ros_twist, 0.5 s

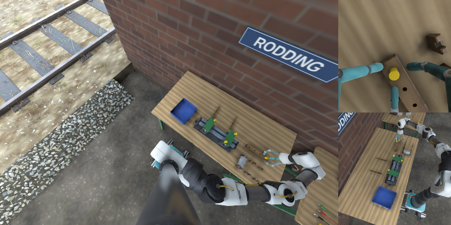R 531 -661 49, -2 5 -100, -50 86 6, 51, tips 0 -32 200, 28 16 200, -27 16 200. Base. Camera 22 21 1119, 29 23 -93, 61 -79 -1

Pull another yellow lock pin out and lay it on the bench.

twist: {linear: {x: -0.002, y: 0.028, z: 0.122}, angular: {x: 0.00, y: 0.00, z: 0.00}}
gripper: {position: 0.051}
thumb: {thumb_x: 0.000, thumb_y: 0.000, thumb_z: 0.000}
index: {index_x: 0.000, index_y: 0.000, index_z: 0.000}
middle: {middle_x: 0.000, middle_y: 0.000, middle_z: 0.000}
cmd_vel: {linear: {x: 0.000, y: 0.000}, angular: {z: 0.000}}
